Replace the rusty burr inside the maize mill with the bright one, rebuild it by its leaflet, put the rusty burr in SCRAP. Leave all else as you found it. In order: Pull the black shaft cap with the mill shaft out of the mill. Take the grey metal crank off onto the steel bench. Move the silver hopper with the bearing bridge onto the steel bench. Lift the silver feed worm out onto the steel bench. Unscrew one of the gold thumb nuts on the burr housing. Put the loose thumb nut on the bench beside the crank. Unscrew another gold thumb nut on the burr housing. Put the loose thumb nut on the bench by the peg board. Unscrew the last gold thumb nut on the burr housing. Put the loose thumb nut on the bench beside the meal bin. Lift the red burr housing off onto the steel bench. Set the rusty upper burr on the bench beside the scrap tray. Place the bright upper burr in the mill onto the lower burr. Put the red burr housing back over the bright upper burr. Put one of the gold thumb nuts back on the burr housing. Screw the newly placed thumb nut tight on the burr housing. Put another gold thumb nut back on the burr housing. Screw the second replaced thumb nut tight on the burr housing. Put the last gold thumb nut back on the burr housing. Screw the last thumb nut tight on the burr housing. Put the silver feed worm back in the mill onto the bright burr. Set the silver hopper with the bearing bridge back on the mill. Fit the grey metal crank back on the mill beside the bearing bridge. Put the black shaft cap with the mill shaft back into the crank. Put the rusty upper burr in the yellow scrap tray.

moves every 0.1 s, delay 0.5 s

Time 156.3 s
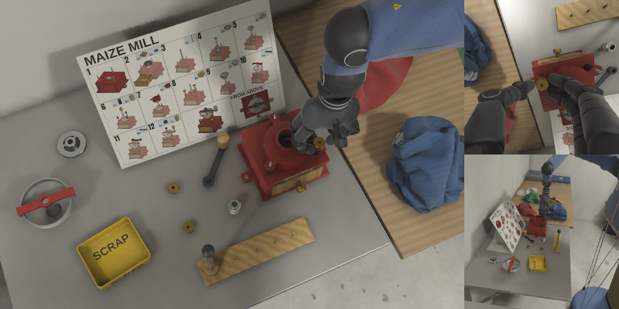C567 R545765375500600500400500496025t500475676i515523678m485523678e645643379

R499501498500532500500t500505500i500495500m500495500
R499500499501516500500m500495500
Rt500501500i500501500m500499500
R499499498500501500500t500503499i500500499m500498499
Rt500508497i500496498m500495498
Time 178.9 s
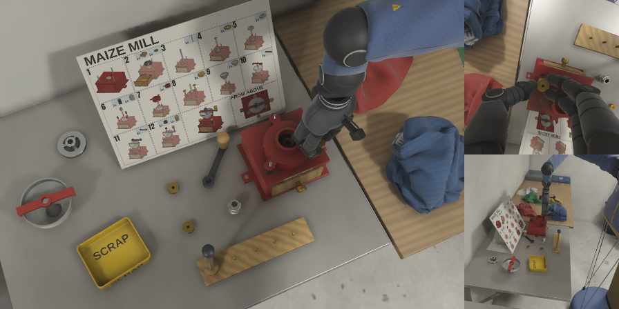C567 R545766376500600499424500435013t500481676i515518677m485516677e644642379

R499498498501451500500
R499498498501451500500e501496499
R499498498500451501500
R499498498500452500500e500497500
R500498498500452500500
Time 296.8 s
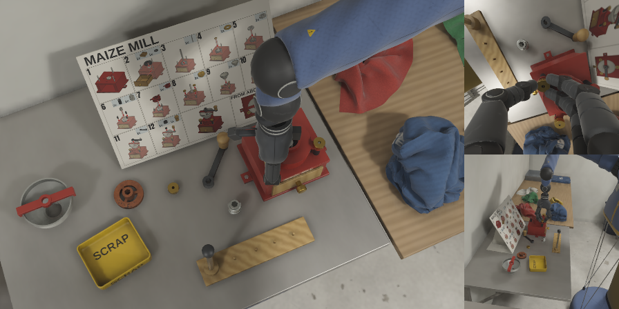C567 R518765363501600500502500600013t500481676i515517677m485517678e607626387

hold
R499499499500520501500
R499499499500540501500
R499499499500549500500e507509501
R498499499500550500500
R498499499500549500500e506509501
R499499499500550500500
R499499500500550500500e503508500
R499499500500550500500
R499499500500549500500
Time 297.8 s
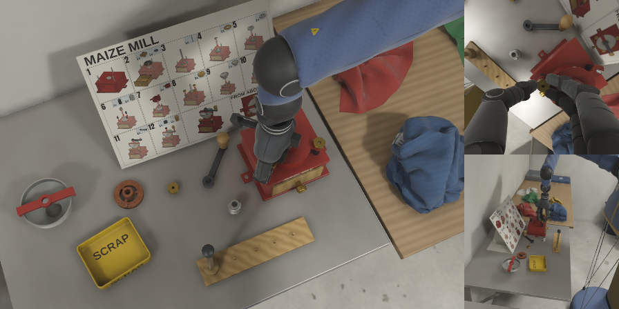C567 R518765363500600499547500588013t500481676i515517677m485517677e609629387

R499499500500549500500e504508500
R499499500500549500500
R499499500500549500500
R500499500500549500500e505508500
R500499499500549499500
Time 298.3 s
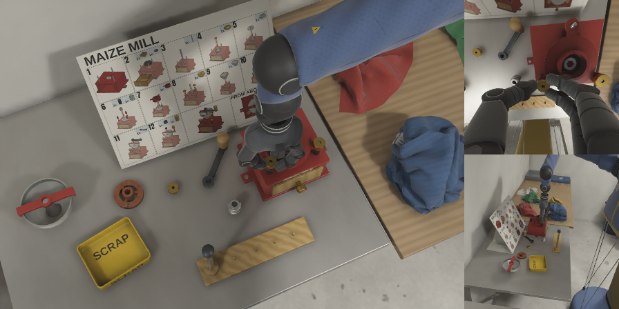C567 R518765364500600499598500518013t500481676i515517677m485517678e611632388

R500499499500550499500
R500499499500549500500e507508500
R500499499500549500500
R500499499500549500500e506506500
R500499499500550500500
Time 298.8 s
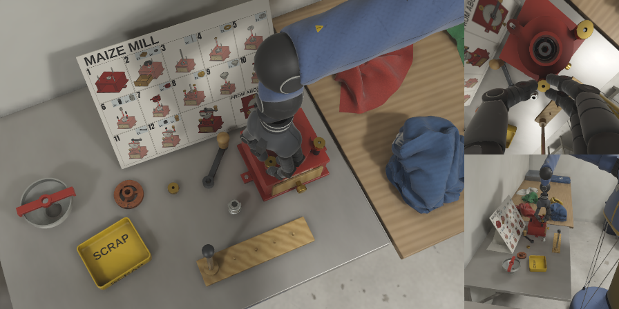C567 R518765364499600500575500434013t500482676i515517677m485518678e613636388

R500499498500549500500e503506499
R500499498500549499500
R500499498500549499500
R500499498500550500500e505507500
R500499498501550500500
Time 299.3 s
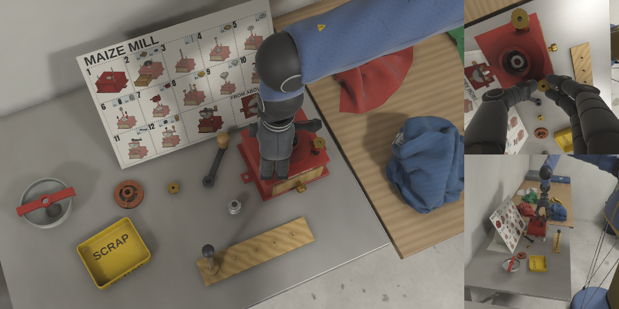C567 R518765365499600500495500400013t500482676i515517677m485518678e615639388

R500499498500550500500
R499499498500550500500e503506500
R499499498500549499500
R499499498500549499500
R499499498500550500500e502507499
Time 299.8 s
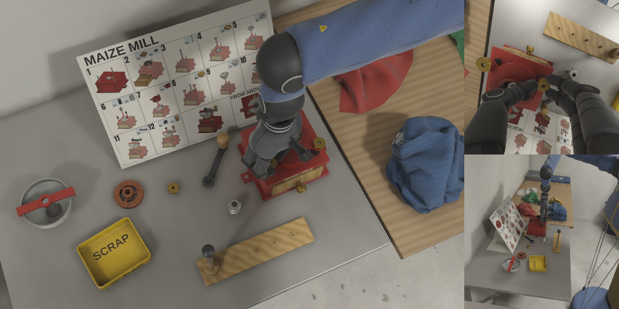C567 R519766364500600500418500442013t500482676i515517677m485517678e616642388

R499499498500550500500
R499499498500544500500t500508497i500495499m500494498e503502500
R499499498500527500500t500502500i500499500m500499500
R499499499500506500500t500499500i500501500m500501500e497488499
R500499499500483500500t500498500i500502500m500502500e496484498
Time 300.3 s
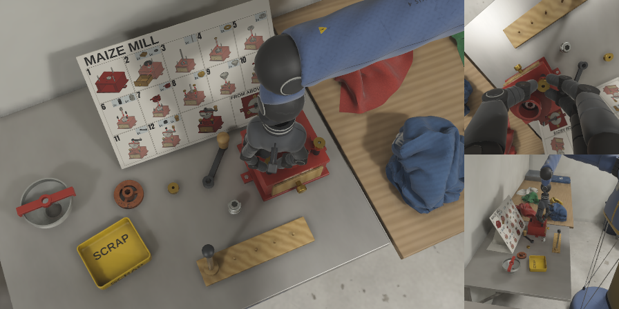C567 R519766364500600500404500528013t500481676i515517677m485517678e616645388

R500498500500466500500t500497500i500504500m500504500
R500498500500457500500e501494499
R501497500500453500500t500498500m500503500
R500497500500452500500m500502500
R499498500500452500500t500498500i500501500e503496500
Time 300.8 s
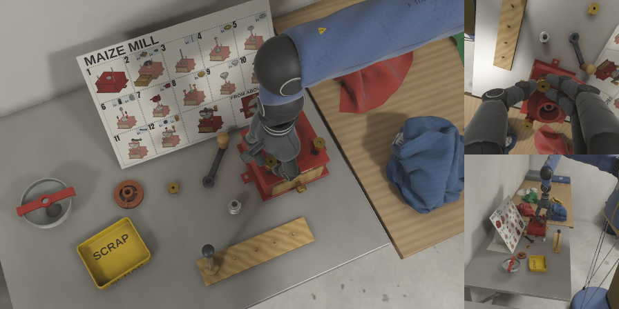C567 R519766363500600500436500577015t500480677i515518678m485518678e615644388

R499498500500452501500i500502500m500501500
R499498499501452501500e502494499
R500500499501452500500
R499499499501452500500
R498499499500454500500
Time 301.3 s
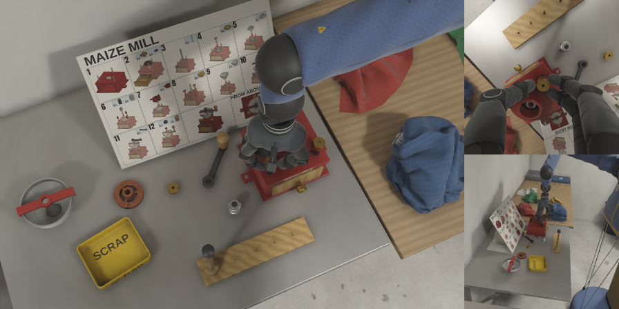C567 R519765364500600500400500504023t500476677i515522678m485522678e614639388

R498498499500453500500
R499498500500452500500
R499498499500450500500
R499499498500450500500
R499499498500450501500e499496498
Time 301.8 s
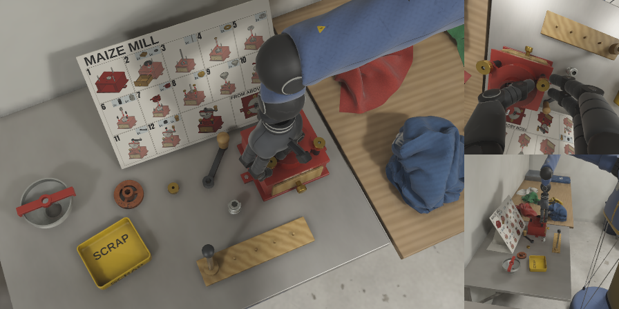C567 R519765364500600501426500432025t500476677i515523678m485523678e614637388

R499499498500450501500
R499498498501450501500
R499498498501450500500e498494500
R499499498500449500500
R498498498500450500500e496492499
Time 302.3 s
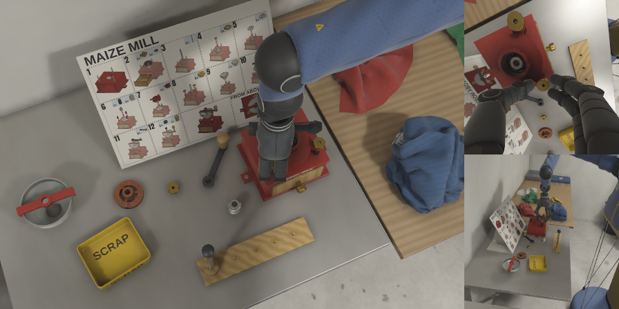C567 R518765364500600500515500401025t500475677i515523678m485523678e613635388

R499499498500451500500
R500498498501450500500
R500498498500449501500e500495499
R500498498500450501500
R500499498500450500500
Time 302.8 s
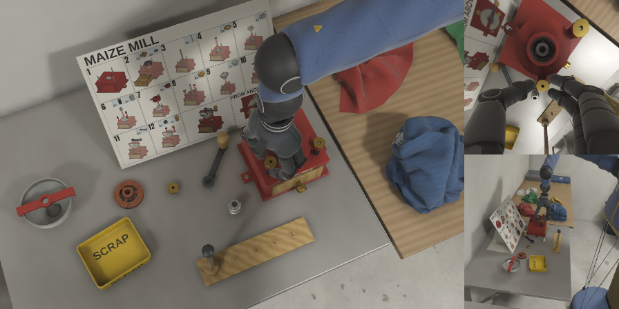C567 R518765364500600499583500445025t500475677i515523678m485523678e612632387

R500500497500449500500i500501501e496494499
R500499498500450500500
R500498498500450501500
R501499498500450501500e499495498
R501500499500450500500
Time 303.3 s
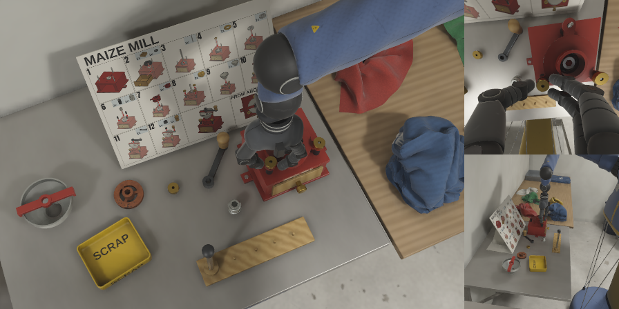C567 R518765364500600499592500540025t500475677i515522677m485523678e609628387

R500500499500460500500t500505500i500495500m500496500
R500500499500477500500m500497501e504506501
R500500499500492500500t500505500i500494500m500497501
Rt500501499i500499499m500501500e505507501
Rt500505497i500497498m500497498
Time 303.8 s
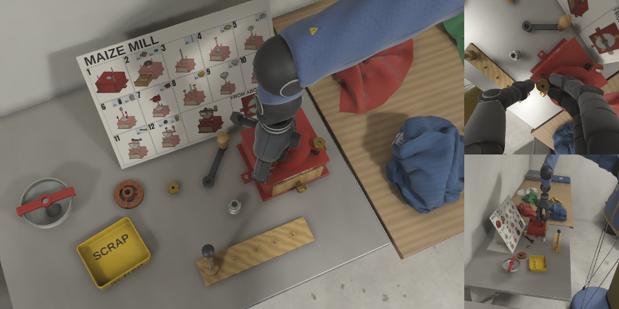C567 R518765363500600500523500597025t500475677i515524678m485521677e607623386

Rt500510496i500494497m500494497
Rt500513495i500491497m500492497
R499498499501511500500
R499498499501530500500m500492498
R499498500500545500500
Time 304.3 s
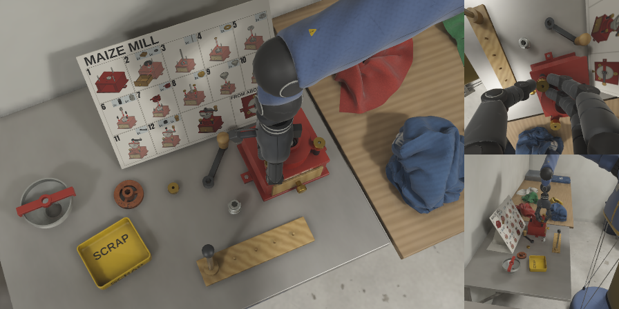C567 R518766363501600500493501600018t500479677i515519678m485519678e607625386

R499498500500550500500e506508501
R499499500500550500500
R498499499500550500500
R499498500500550500500e504508500
R499498500500550500500
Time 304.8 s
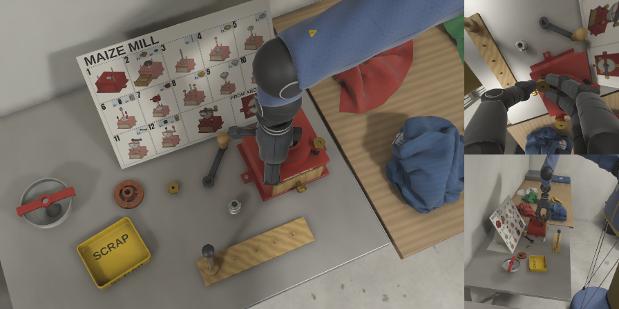C567 R518766363501600500513500599014t500481676i515517677m485518677e608626387

R499499500500551500500
R499499500500551500500e507509501
R500499500500550499500
R500498499500550499500
R500499499500550500500e507508500
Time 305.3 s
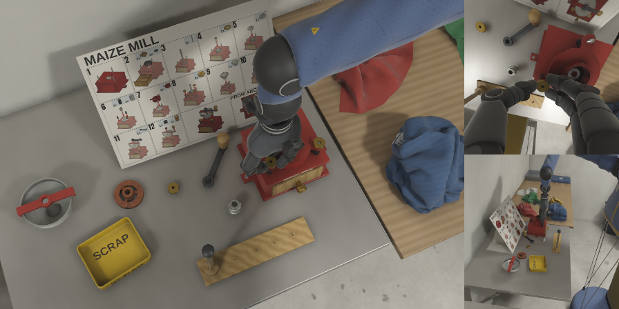C567 R518766364500600499586500551014t500481676i515517677m485517677e610631387

R500499499500551500500
R500498499500550499500e503506500
R500499499500550499500
R500498499500550500500e504507499
R500498499500550500500
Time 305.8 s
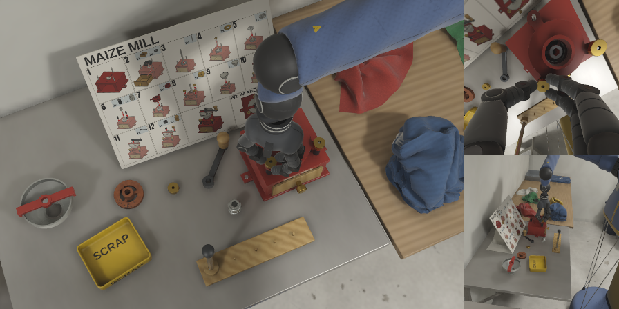C567 R518766364500600499593500462014t500481676i515517677m485518678e612635388

R500499498500549500500
R500499498500549500500e504507500
R500499498500549499500
R500498498500548499500
R500498498500548500500e503506499
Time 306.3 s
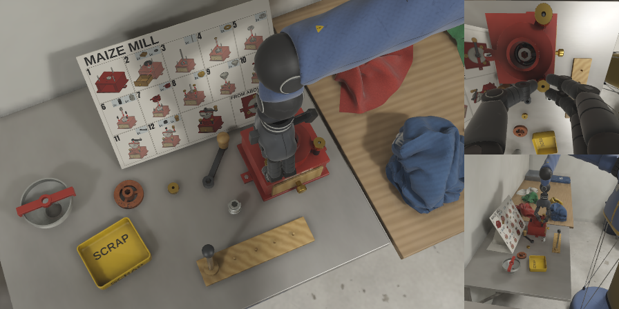C567 R518766365499600500526500403014t500481676i515517677m485518678e614637388

R500499498500548500500
R499499498500548499500
R499499498500548499500e502506501
R499498498500548500500
R499498498500548500500e504504500
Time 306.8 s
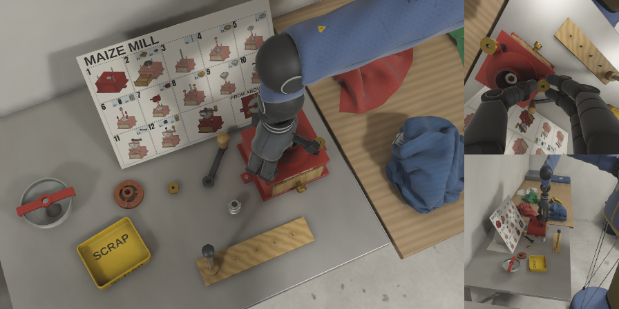C567 R519766364500600500441500419014t500481676i515517677m485517678e615641388

R499499498500548500500
R498499498500548499500
R498499498500548499500e503506501
R498498498500543500500t500508497i500495498m500494497
R499498498500528500500t500502499i500499499m500498499e502498499
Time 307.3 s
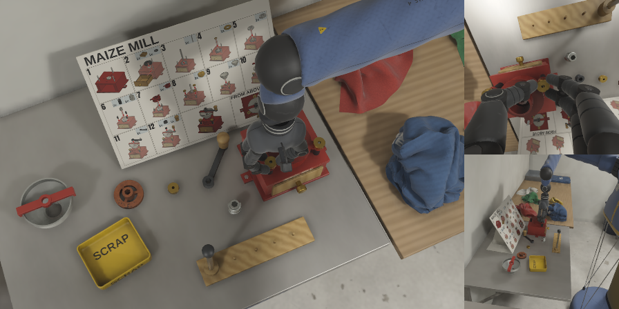C567 R519766364500600500400500503014t500481676i515517677m485517677e616644388

R499499499500509500500t500499500i500501500m500501500e499488499
R499498499500485500500t500498500i500502500m500502500e498483499
R500497499500467500500t500497500i500504500m500503500
R501497499501457500500i500503500m500503500e502494499
R501498500501454500500
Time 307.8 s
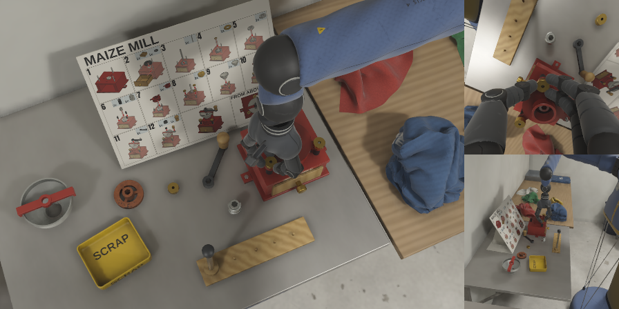C567 R519766363501600500430500571014t500481676i515517677m485517677e616646389

R500497500500453500500i500501500m500502500e502495499
R499498500500452500500i500502500m500502500
R499498500500452500500t500499501i500502501m500502501e501495499
R500499499500452500500
R500498499500452500500e501495499
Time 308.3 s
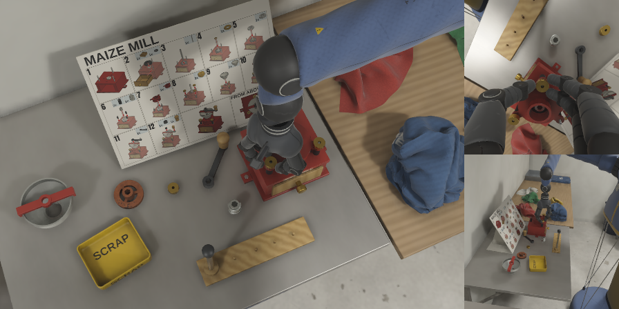C567 R519766364500600500412500547021t500477676i515520677m485520677e614640388

R499499499500452500500e503503500
R499499500500454501500
R499499499500454501500
R499498500501454500500e500496500
R498499499501452500500t500498500
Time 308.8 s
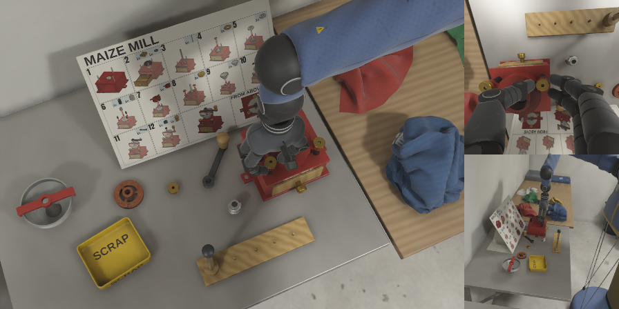C567 R519765364500600500407500463025t500476677i515523678m485523678e614637388

R498498499500451500500t500499500e498494499
R499499498500450500500
R499498498500450500500e501495500
R499498498500450501500
R499498498500450501500e500495499
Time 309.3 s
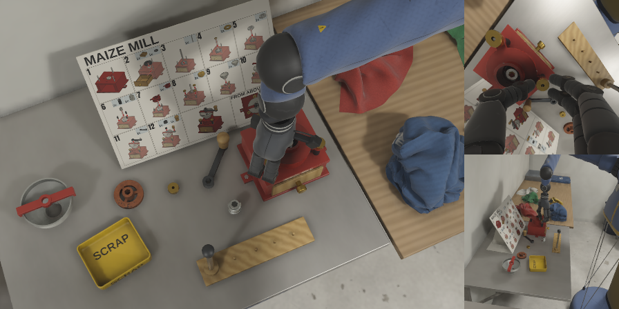C567 R519765364499600500467500405025t500476677i515523678m485523678e614636388

R499499498501450500500
R499498498501450500500e496493499
R500499497500450500500
R500499498500450500500e498493499
R499498498500450501500
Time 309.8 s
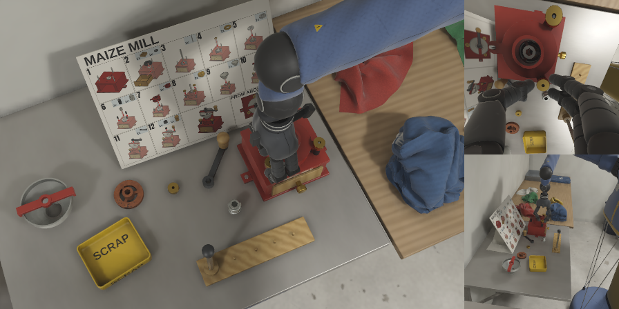C567 R518765364499600499555500416026t500475677i515523678m485523678e612633387

R499498498500450501500
R500499497500450500500e497494499
R500499498501451500500i500501500
R500499499500450500500i500502501
R501499499500449500500e499494499
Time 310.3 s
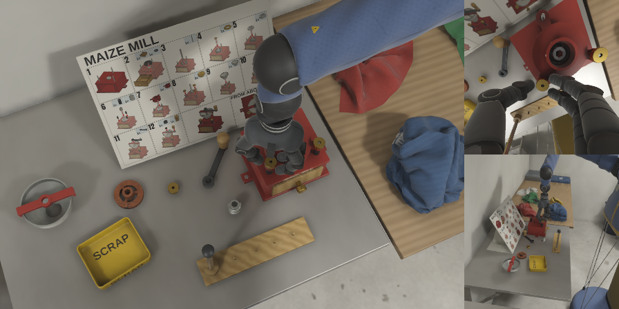C567 R518765364500600499600500492026t500475677i515523678m485523678e610629387

R501499498500450501500i500501500
R501499498500450501500
R501500498500457500500t500505500i500494500m500495500
R500500499500474500500i500495500
R499500499500489500500t500505500i500495500e503507501
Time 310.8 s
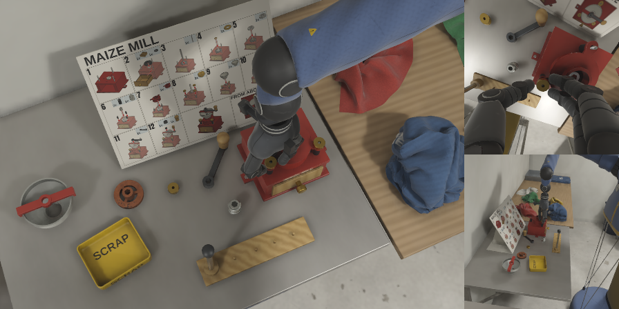C567 R518765364501600499560500580026t500475677i515523678m485523678e607624386

Rt500502499i500498499
R499499499t500506498i500497499m500496499
Rt500508497i500495498m500495498
Rt500509497i500494498m500494498
R499499499500508500500t500511496i500493498m500493497
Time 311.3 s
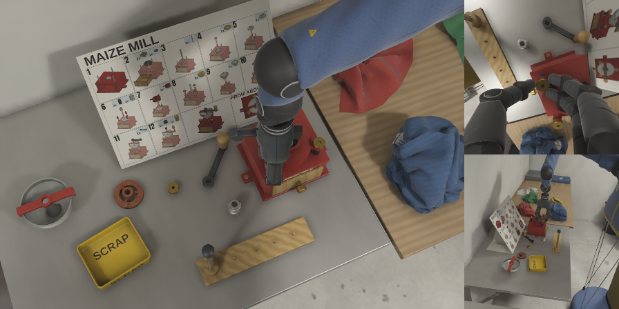C567 R518766363501600500496500600019t500478677i515520678m485519678e606623386

R499499499500526500500t500512495i500493497m500492497
R499499499500542500500t500513495i500493497m500491497
R499499499500550500500t500513495i500492497m500491497e506509501
R498498500500551499500
R498498500500550499500
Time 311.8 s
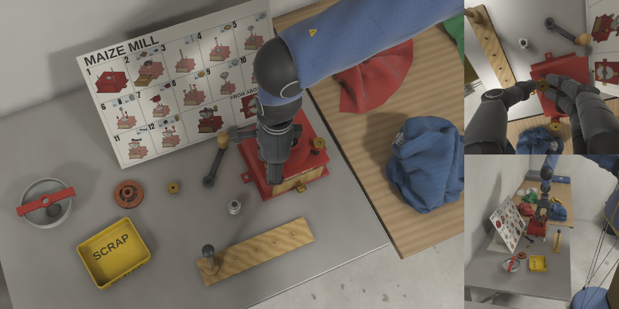C567 R518766363501600500495500600015t500480676i515517677m485517678e607624386

R499499500501550500500e507510501
R499499500501551500500
R499498500500550500500e505507500
R499499500500550500500
R500499500500549500500e506507500
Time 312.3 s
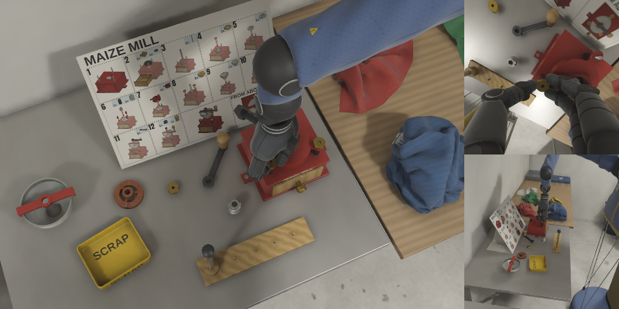C567 R518766363501600499567500575013t500481676i515517677m485516677e608628387

R500498500500550500500
R500498500500551499500
R500499500500550499500e507508501
R500499499500550500500
R501498499500550500500e505507499
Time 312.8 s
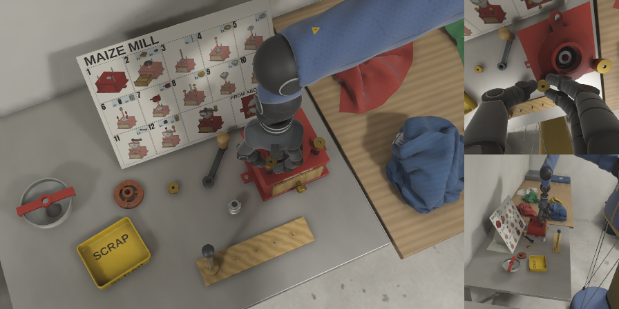C567 R518766364500600499599500483013t500481676i515517677m485517678e611632387

R501499499500550500500
R501499498500550499500e505507501
R501498498500550499500
R500499498500548499500e504506501
R500499498500548500500
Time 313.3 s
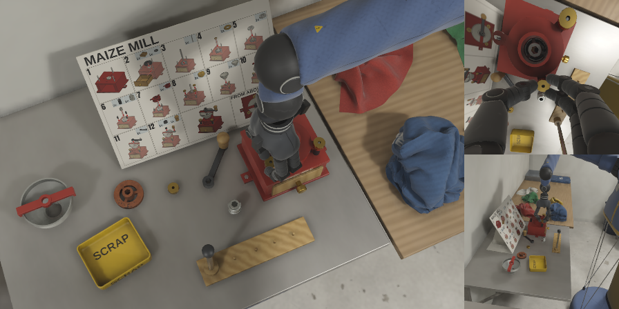C567 R518766364499600500554500416013t500481676i515517677m485517678e613635388

R500498498500548500500e503506499
R500498498500548500500
R500498497500547499500
R499498497500547499500e502506501
R499499497500548500500
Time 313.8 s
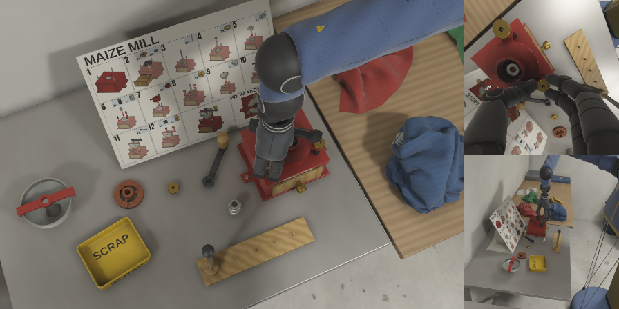C567 R518766365500600500467500405013t500481676i515517677m485517678e614639388

R499499497500548500500e503505500
R499498497500548500500
R498498498500548499500
R498499498500548500500e502506500
R498499498500548500500
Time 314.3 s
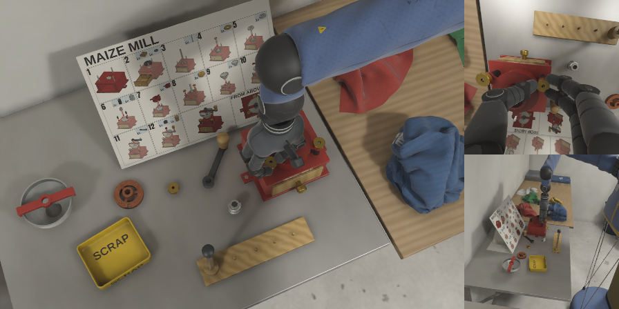C567 R519766364500600500406500465013t500481676i515517677m485516678e615642388

R498498498500546500500t500510496i500493498m500493497
R498498498500532500500t500504499i500497499m500497499e503504500
Rt500499500i500501500m500501500
R499498499500488500500t500498500i500502500m500502500
R500498499500466500500t500497500i500504500m500503500
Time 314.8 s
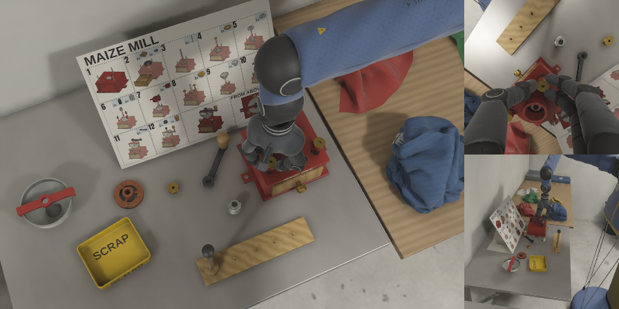C567 R519766364500600500418500557013t500481676i515517677m485516678e616644388

R500497499500454500500t500497500i500504500m500504500e502495499
R500497499500452500500
R500497499500451500500m500503500e502495499
R500498500500451500500i500501500m500503500
R500499500500451501500i500501500e501495498
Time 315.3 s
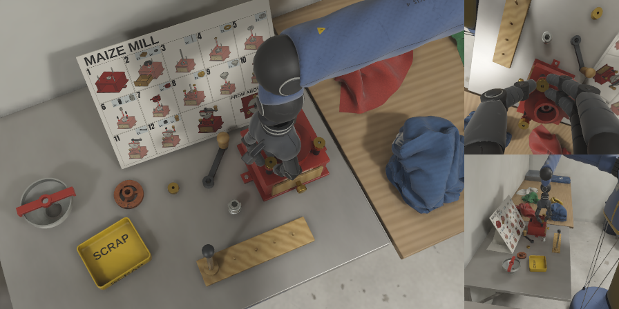C567 R519766364500600500427500568018t500478677i515519678m485518678e615645388

R499499500500452501500
R499498499501453500500
R499498499501452500500i500501500e500497500
R499499499500452500500
R499499500500452500500e503495500
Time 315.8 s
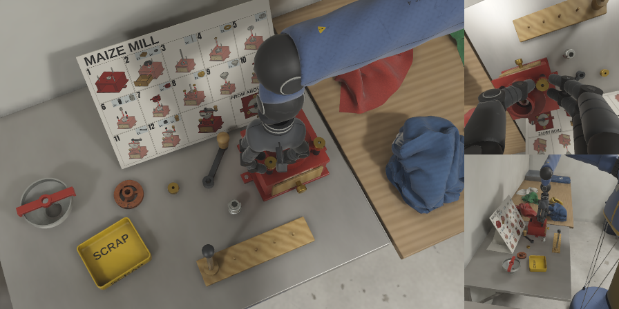C567 R519765364500600500401500486024t500476677i515522678m485522678e615642388

R499499500500453501500t500499500
R499498499501452501500e502495499
R500499498501452500500
R499499498500450500500e497495499
R498499499500450500500
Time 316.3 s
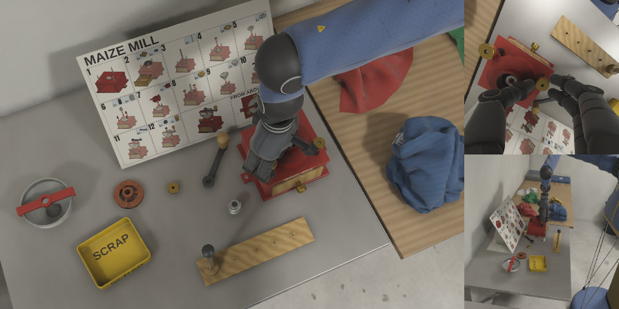C567 R519765364500600500447500415025t500476677i515523678m485523678e615640388

R498498499500450500500
R499498498500450500500e499495500
R499499497500450501500
R499499497500450501500e499494499
R500499497501450500500
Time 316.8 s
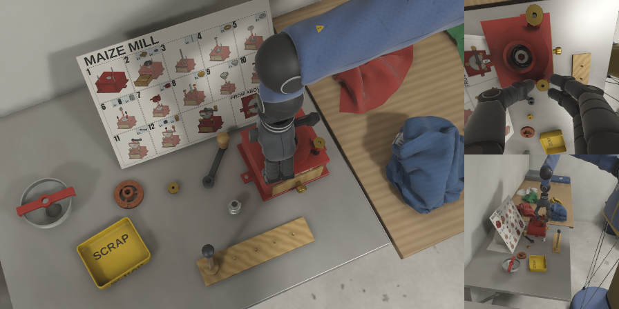C567 R518766364500600500533500406026t500475677i515523678m485523678e613636388

R499498498501450500500
R500498498500450500500e498494499
R500499498500450500500
R500498498500450501500
R500499499500450501500i500502501e501496499
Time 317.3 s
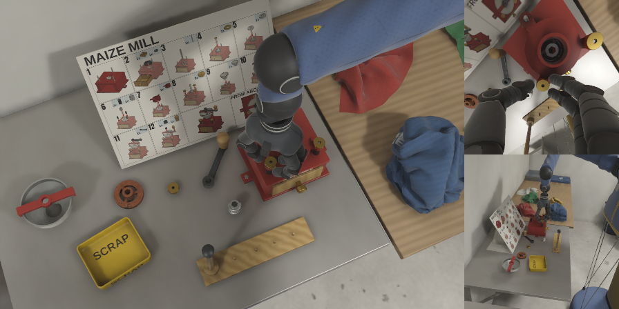C567 R518766364500600499595500469026t500475677i515523678m485523678e612633388

R500499499500450500500
R500499499500450500500e497493499
R500499498500450500500
R501499498500450501500
R501500499500460501500t500505500i500495500m500497501e500496498
